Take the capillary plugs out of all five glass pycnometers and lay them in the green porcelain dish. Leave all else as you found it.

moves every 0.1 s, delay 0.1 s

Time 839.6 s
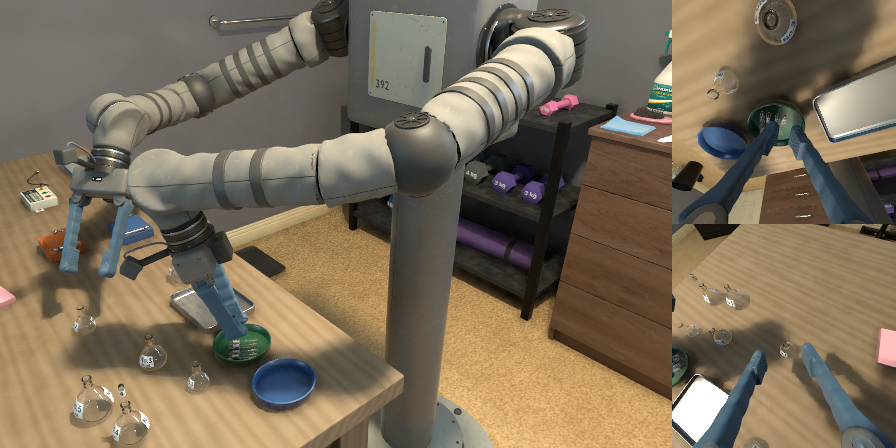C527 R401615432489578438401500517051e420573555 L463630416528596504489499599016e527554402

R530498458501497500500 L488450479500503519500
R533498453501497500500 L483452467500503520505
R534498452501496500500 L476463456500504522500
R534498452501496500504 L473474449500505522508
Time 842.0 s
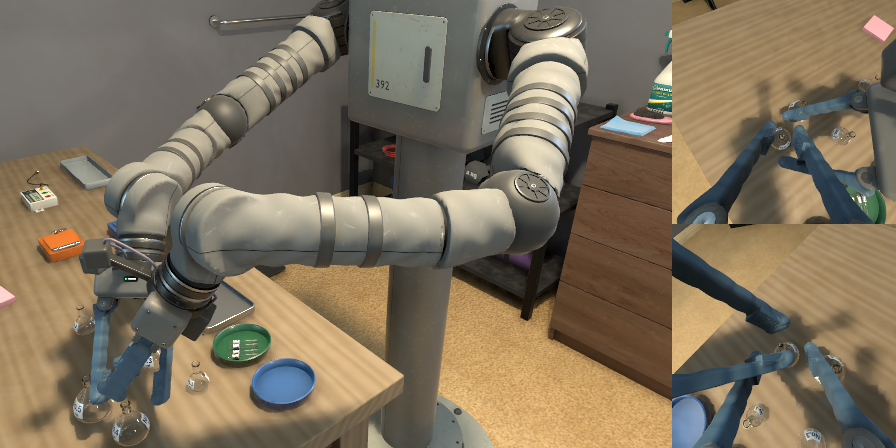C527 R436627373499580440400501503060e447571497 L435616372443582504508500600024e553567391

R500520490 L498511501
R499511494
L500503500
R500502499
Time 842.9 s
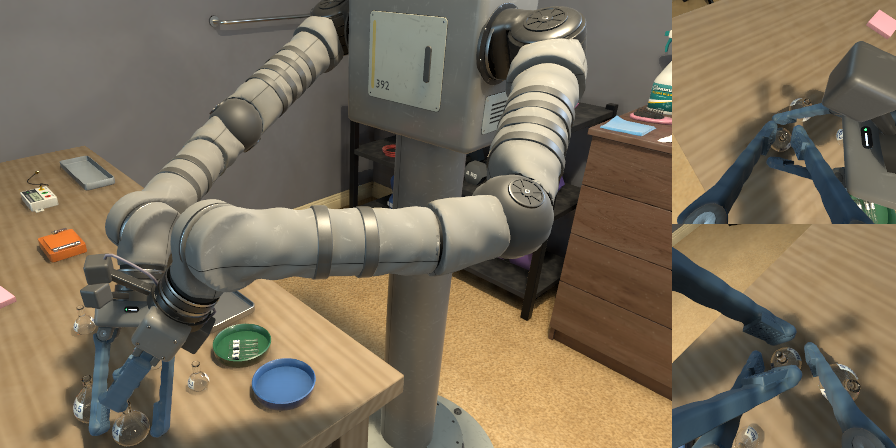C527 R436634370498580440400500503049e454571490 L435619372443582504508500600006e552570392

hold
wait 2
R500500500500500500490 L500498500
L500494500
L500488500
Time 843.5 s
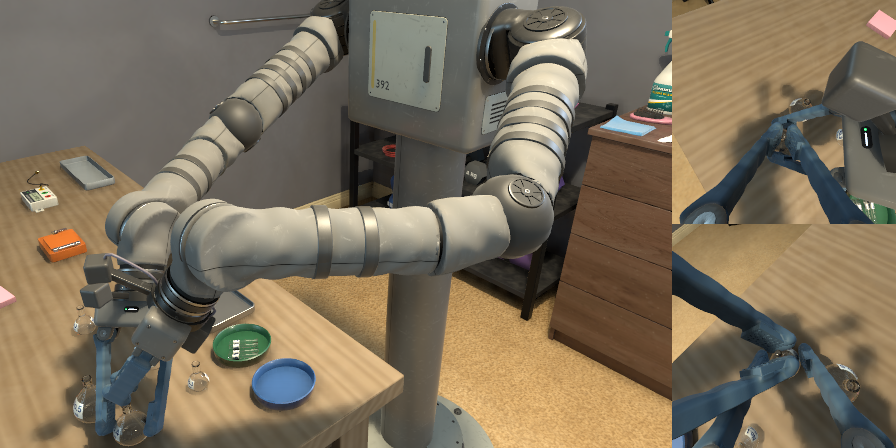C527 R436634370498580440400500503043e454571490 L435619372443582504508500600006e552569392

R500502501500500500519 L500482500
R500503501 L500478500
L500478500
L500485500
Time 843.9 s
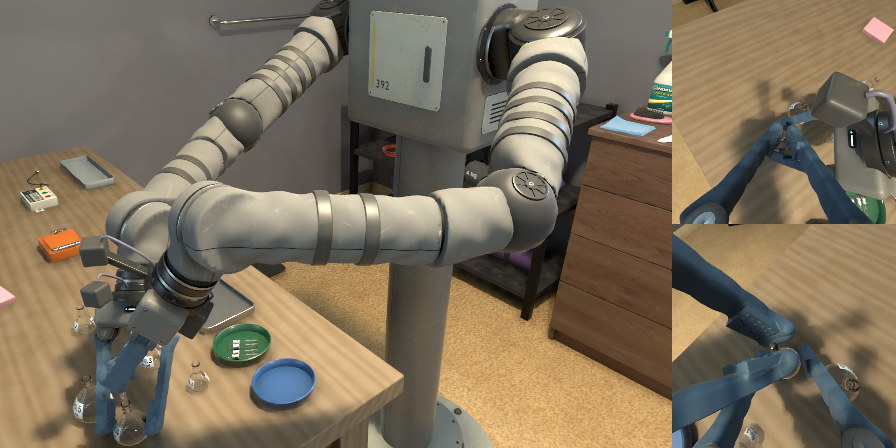C527 R436634370498580439400500503043e454571491 L435613372443582504508500600006e553567391

hold
hold
hold
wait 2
R500494503
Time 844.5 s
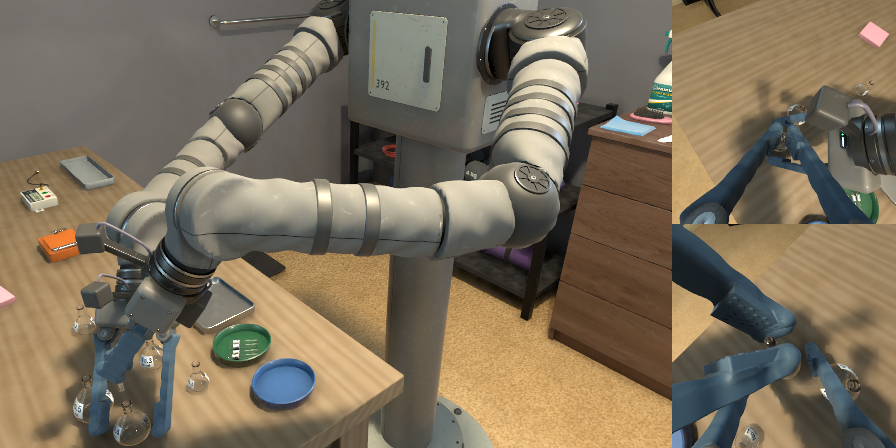C527 R436634370498580440400500503062e454571490 L435610372443582504508500600006e553565390

R500487506
R499476513
R499467519
R497460528
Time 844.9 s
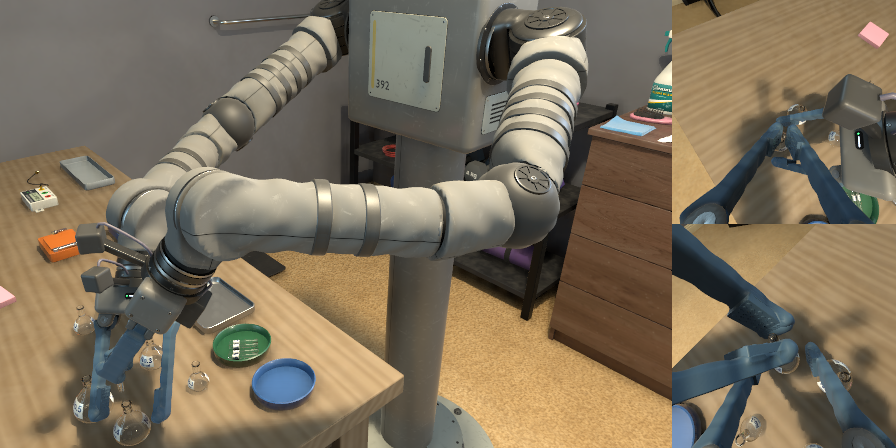C527 R436629373498580439400500503062e450572494 L435610372443582504508500600006e553565390

R495457537e462496538
R492460547
R488467554
R484476559
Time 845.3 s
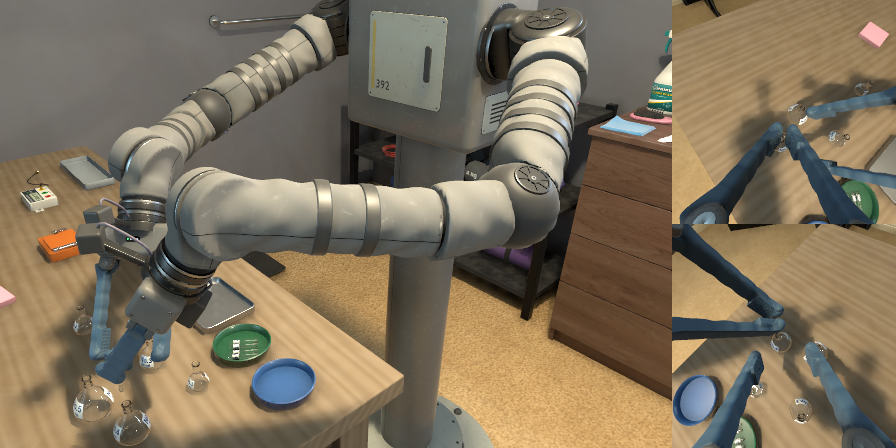C527 R434613388498579439400499503062e434570511 L435610372443582504508500600006e553565390

R482483561
R480488562
R480489562 L500498500
R480491561 L500491501500500498500
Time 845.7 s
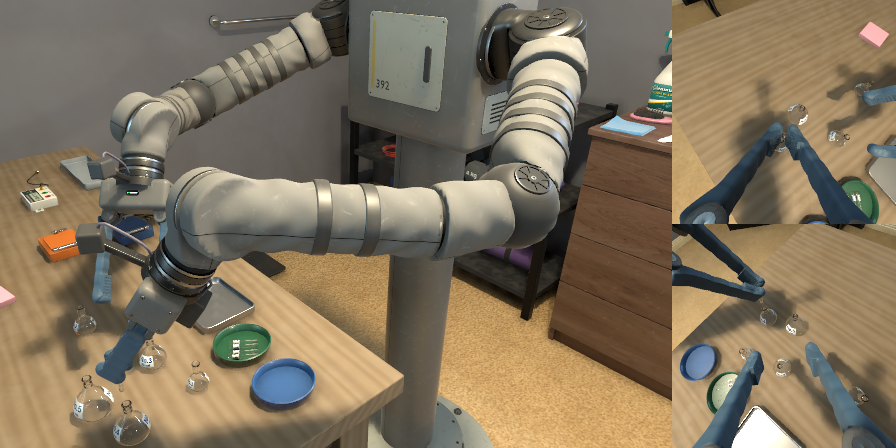C527 R428608407498579439400500503062e425570526 L435610372443582504508500600006e553565390

R481491559 L502482503500500496500
R483492553 L507471512500499493500
R485493545 L514467524500498490500
R489496533 L522473539501497486500
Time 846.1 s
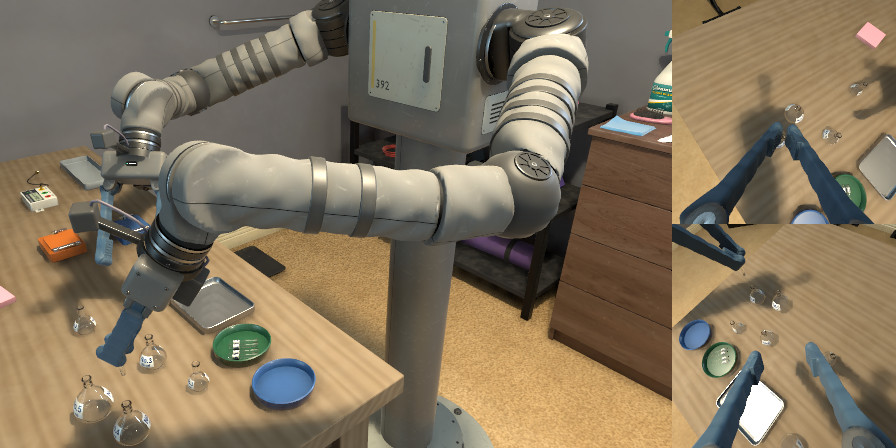C527 R421605427498579439400500503062e419569546 L436604374447584504507500600006e552561389

R492497523 L529485549501497483500
R496499512 L533495557501496481500e494483498
L535500559501496479500
L535501560501496477500
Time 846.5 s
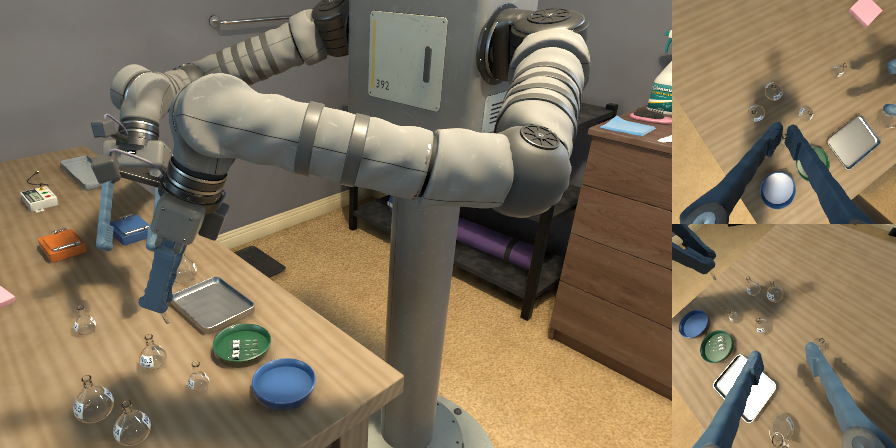C527 R419604434498579439400500503062e418567556 L446598391463593502502499600006e552553387

L535503559501495476500
L533510558501495476500
L531522552501495476500
L523539537501496477500
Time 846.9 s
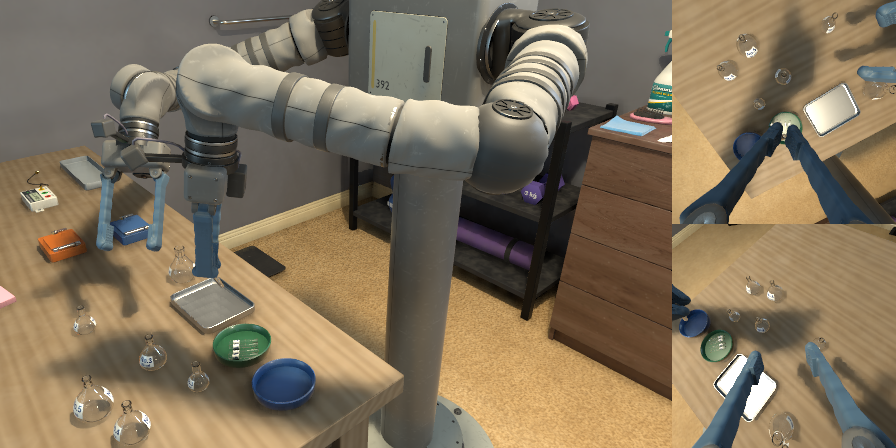C527 R419604434499580440400500503062e418567556 L458602413492600501495498600006e543546389

L515552522501496479500
L508556510501496481500
L504553504500496484500e473521523
L502545501500497487500
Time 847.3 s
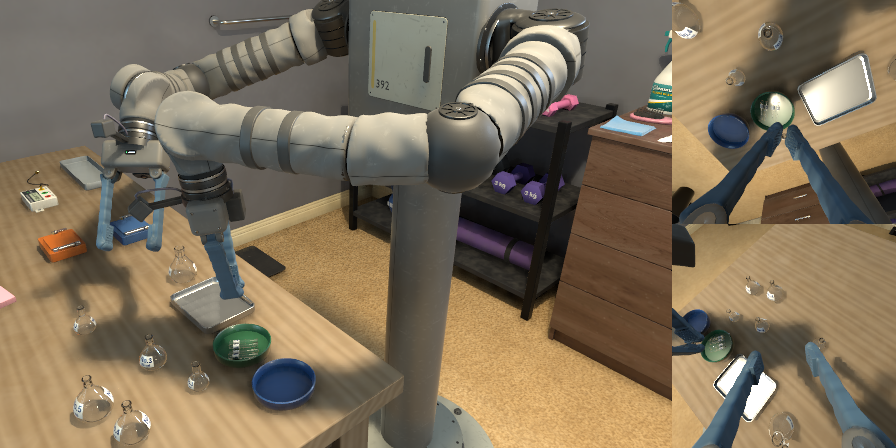C527 R419604434498580440400500503062e418567556 L462617419514599503490498599006e535549395

L502538500500498490500
L501528500
L501520500499499498510
L500511500
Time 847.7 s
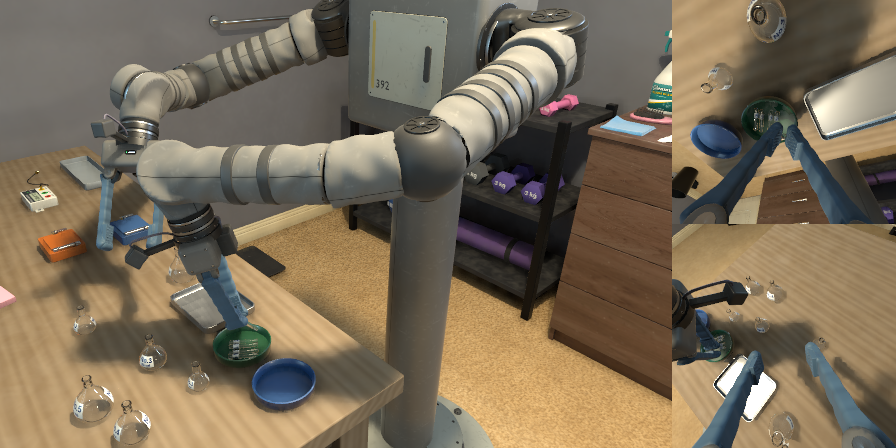C527 R419605434498580440400500503062e418567556 L463630419525597504488499599006e528555402

hold
L500501500500500500500
L500500500
hold
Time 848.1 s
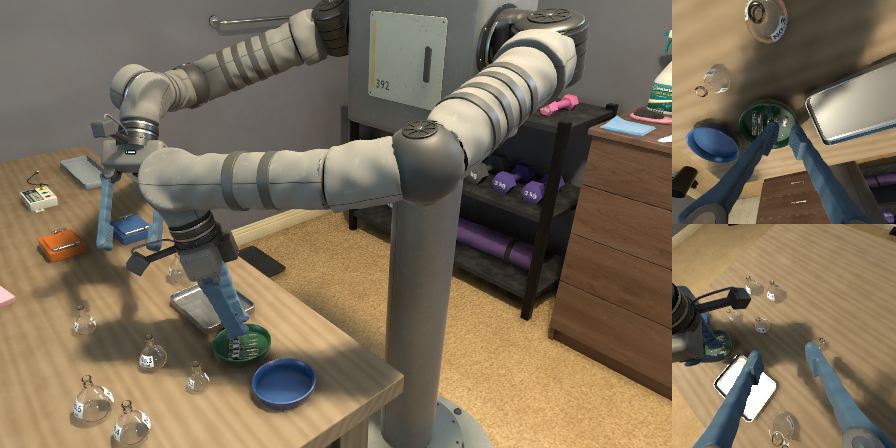C527 R419604434499580440400500503062e418567556 L463632419526597503487500599016e528557402

hold
R500499504 L499492500499500505500
R500497509 L498482500499500510506
R500495516 L498466500498500515500
R500494523 L499453500498500518518
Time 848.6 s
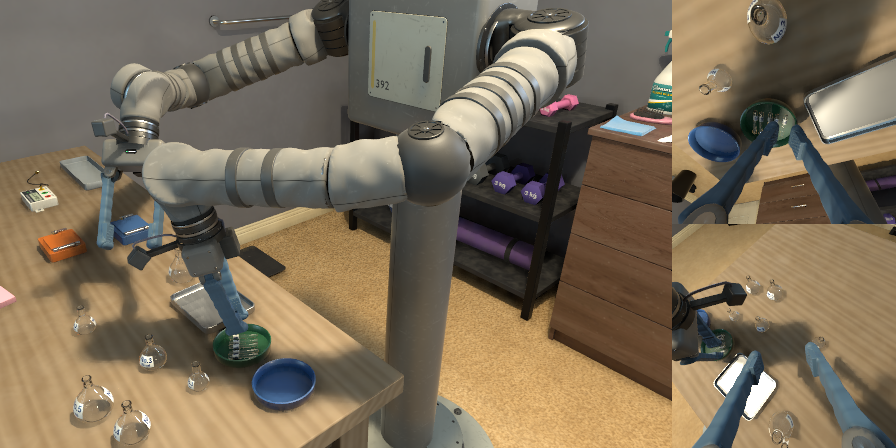C527 R419604436498580440400500503062e417567559 L462628419519598502487500599016e533556398

R501493529e500498527 L505443500498500520500e540488472
R501492533 L513441501498500521511e547491471
R502492532 L526448503498500522500
R501493530 L537459504498500522505
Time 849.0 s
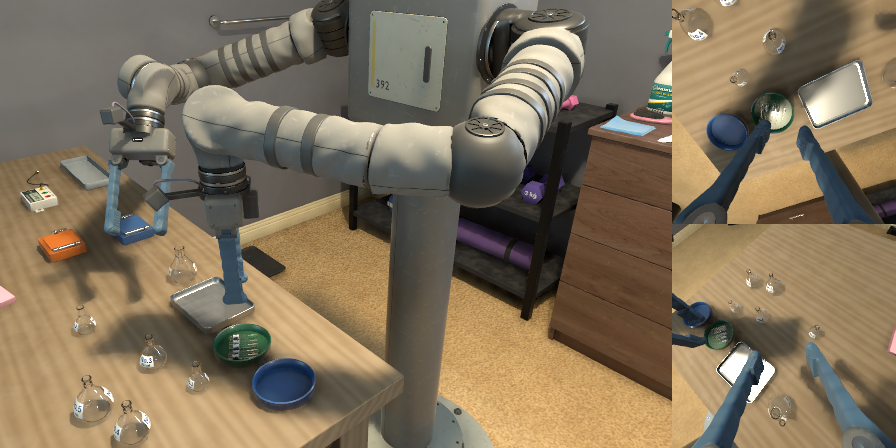C527 R419601446498580439400500503062e418566569 L465609419494600499487500599045e549552388

R501494525 L541473505498500521500
R500495520 L540485505498500520500
R501496515 L531493504498500517500
R501498511 L522496502498500515500
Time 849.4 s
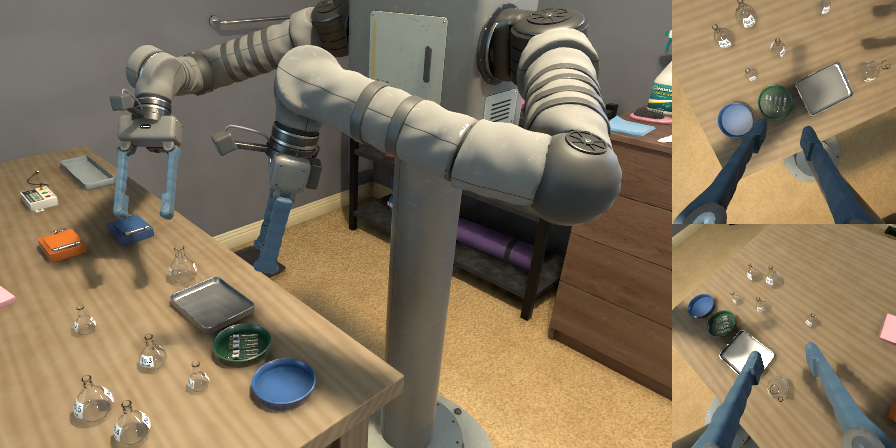C527 R419599454498579439400500503062e418564575 L477600421471596496487500599050e567555383

L511498501
L505500501
L501500500500500501500
hold
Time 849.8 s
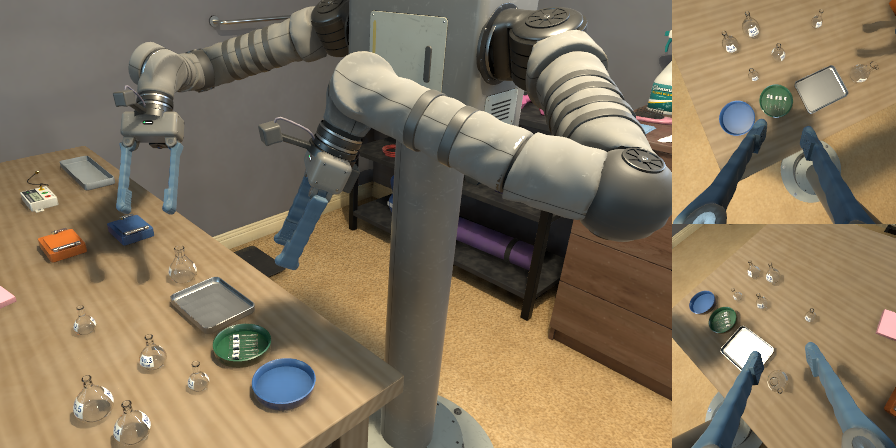C527 R419599457499580440400500503062e418563578 L482599421458591494487500599050e579558382

hold
R500500500
hold
hold
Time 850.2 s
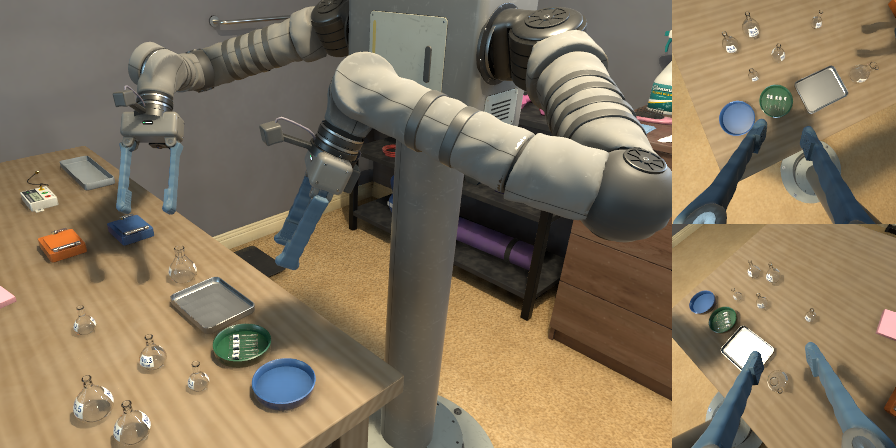C527 R419599457499580440400500503062e418563578 L482599421458591494487500599050e579558382

hold
hold
hold
hold
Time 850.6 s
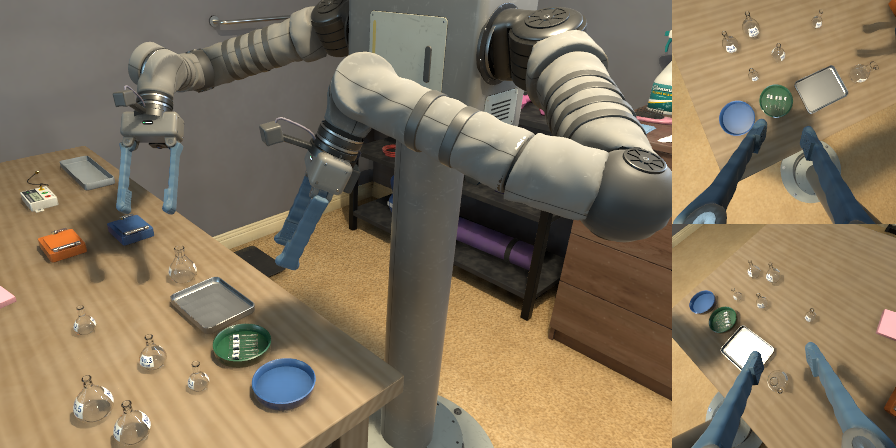C527 R419599457499580440400500503062e418563578 L482599421458591494487500599050e579558382

done
